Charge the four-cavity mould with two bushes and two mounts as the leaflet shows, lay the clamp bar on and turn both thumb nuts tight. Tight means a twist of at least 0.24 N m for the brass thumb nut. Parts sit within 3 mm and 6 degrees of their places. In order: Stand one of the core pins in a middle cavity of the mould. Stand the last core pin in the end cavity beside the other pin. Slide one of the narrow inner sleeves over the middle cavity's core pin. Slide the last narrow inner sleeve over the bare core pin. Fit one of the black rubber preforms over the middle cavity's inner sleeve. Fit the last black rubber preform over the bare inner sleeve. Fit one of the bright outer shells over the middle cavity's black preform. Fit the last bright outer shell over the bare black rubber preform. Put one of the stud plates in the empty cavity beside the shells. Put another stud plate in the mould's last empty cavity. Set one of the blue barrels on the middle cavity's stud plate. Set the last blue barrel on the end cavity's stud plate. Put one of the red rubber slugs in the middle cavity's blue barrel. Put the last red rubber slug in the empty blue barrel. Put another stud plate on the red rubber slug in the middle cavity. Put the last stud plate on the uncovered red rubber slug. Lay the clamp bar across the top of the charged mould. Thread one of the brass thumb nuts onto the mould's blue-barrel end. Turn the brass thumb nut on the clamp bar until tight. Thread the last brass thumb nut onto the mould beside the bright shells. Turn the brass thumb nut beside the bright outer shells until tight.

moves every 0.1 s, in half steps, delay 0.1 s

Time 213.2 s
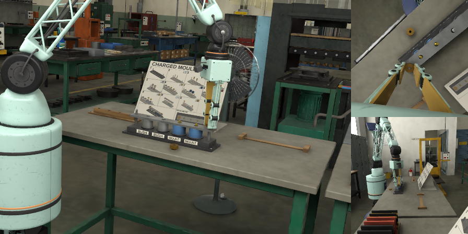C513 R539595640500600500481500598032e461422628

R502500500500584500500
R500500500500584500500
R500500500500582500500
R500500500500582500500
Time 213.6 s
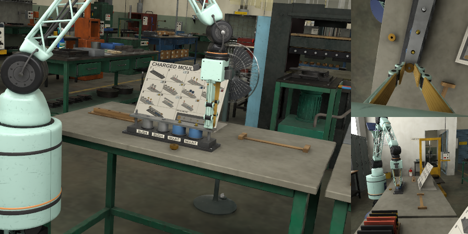C513 R539595640500600500542500591032e461422628

R500500500500582500500
R500500500500582500500
R500500500500584500500
R500500500500584500500
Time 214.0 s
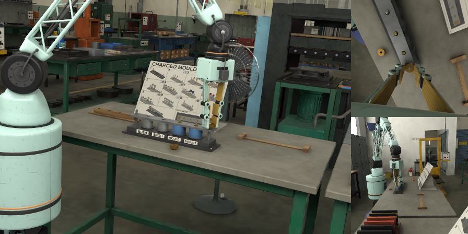C513 R539595640500600500586500550032e461422628

R500500500500582500500
R500500500500582500500
R500500500500582500500
R500500500500582500500
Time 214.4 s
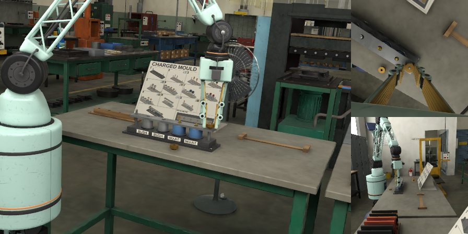C513 R539595640500600500600500490032e461422628

R500500500500582500500
R500500500500580500514
R500500500500556500511
hold
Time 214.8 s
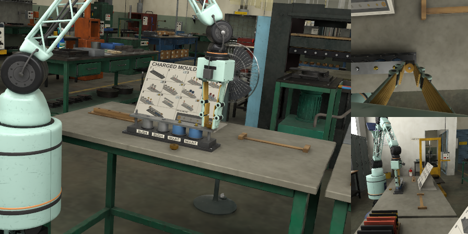C513 R539595640500600500576500435032e461422628

hold
hold
R500500500500472500500
R500500500500440500500
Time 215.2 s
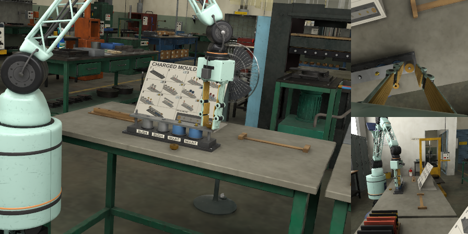C513 R539595640500600500569500428043e461422628

R500500500500422500500
R500500500500418500500
R500500500500418500500
R500500500500420500500
